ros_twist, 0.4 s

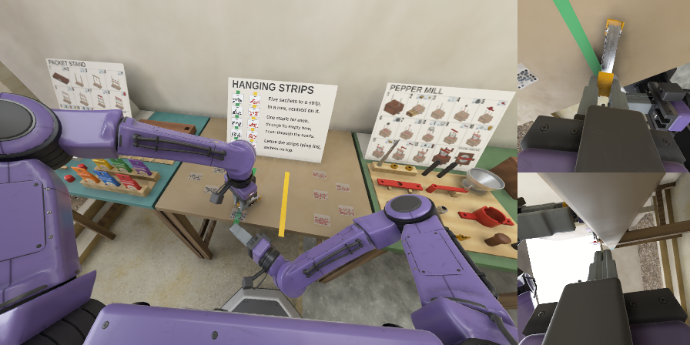R 340 95 762, 59 81 0, 0 0 -100, 2. L 411 82 803, -5 5 -100, -70 -72 0, 20. Base. Camera 127 5 1305, 64 4 -76, 7 -100 0

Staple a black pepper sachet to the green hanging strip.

right_twist: {linear: {x: 0.000, y: 0.000, z: 0.000}, angular: {x: 0.00, y: 0.00, z: 0.00}}
right_gripper: {position: 0.000}
left_twist: {linear: {x: -0.003, y: 0.000, z: 0.000}, angular: {x: 0.00, y: 0.00, z: 0.00}}
left_gripper: {position: 0.032}
cmd_vel: {linear: {x: 0.000, y: 0.000}, angular: {z: 0.000}}
